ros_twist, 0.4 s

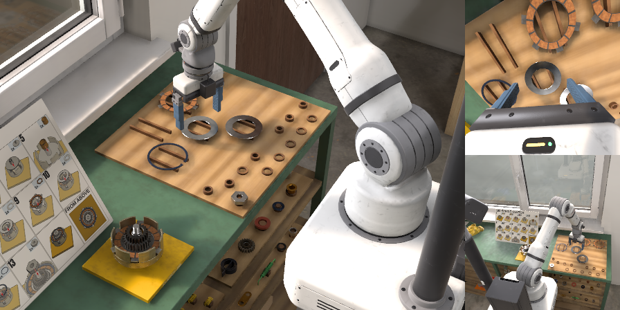R 582 -187 58, 0 1 -100, -33 -95 -1, 100. Base. Camera -191 1011 1192, 37 -65 -66, -86 -51 2

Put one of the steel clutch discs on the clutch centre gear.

twist: {linear: {x: -0.001, y: 0.000, z: -0.017}, angular: {x: 0.00, y: 0.00, z: 0.00}}
gripper: {position: 0.100}
cmd_vel: {linear: {x: 0.000, y: 0.000}, angular: {z: 0.000}}
